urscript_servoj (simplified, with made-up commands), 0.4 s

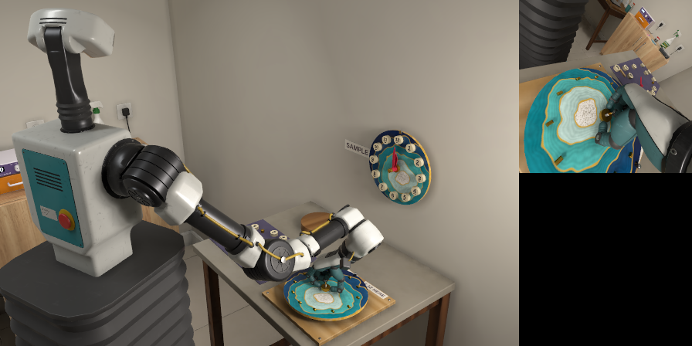R joints 28 28 60 61 -100 -101, 441 -366 837, 0 0 -100, -3 100 0, 17, tips 17 24 106, 17 69 108, 7 44 74, -10 40 66, -22 39 59. Torso joints 440. Base. Camera -628 -844 1729, 77 49 -41, 53 -85 -4
servoj([0.4973, 0.4880, 1.0527, 1.0587, -1.7505, -1.7713])
rq_move(210)
set_thumb([0.017, 0.024, 0.106])
set_index([0.017, 0.069, 0.108])
set_middle([0.007, 0.044, 0.074])
set_ring([-0.010, 0.040, 0.066])
set_little([-0.022, 0.039, 0.059])
set_torso([0.440])
set_base([0.000, 0.000, 0.0000])

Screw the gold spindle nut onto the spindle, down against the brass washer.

servoj([0.3111, 0.5646, 1.2845, 1.1716, -1.5052, -1.3796])
rq_move(227)
set_thumb([0.017, 0.025, 0.107])
set_index([0.018, 0.060, 0.108])
set_base([0.000, 0.000, -0.0004])
